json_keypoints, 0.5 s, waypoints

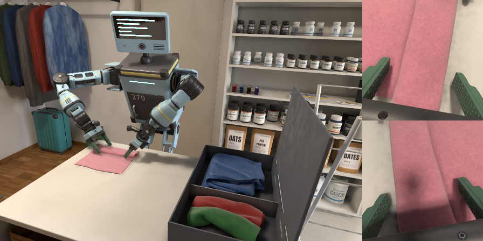R 408 -121 825, -1 64 -77, 100 2 1, 95. L 402 44 826, 0 -58 -81, -100 -3 2, 89. Base. Camera 1450 672 1467, -89 -28 -35, -32 95 4
{"right": {"points": [409.1, -198.6, 916.7, 350.5, -122.5, 824.6, 465.5, -120.1, 825.2]}, "left": {"points": [401.4, 114.3, 923.6, 347.3, 42.6, 827.2, 455.9, 45.6, 825.3]}, "base": [0.0, 0.0, 0.000]}

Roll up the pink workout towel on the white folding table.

{"right": {"points": [406.4, -197.2, 914.8, 362.6, -120.9, 822.6, 448.3, -119.1, 823.2]}, "left": {"points": [398.7, 115.6, 924.1, 359.4, 44.9, 826.1, 442.6, 47.2, 826.4]}}
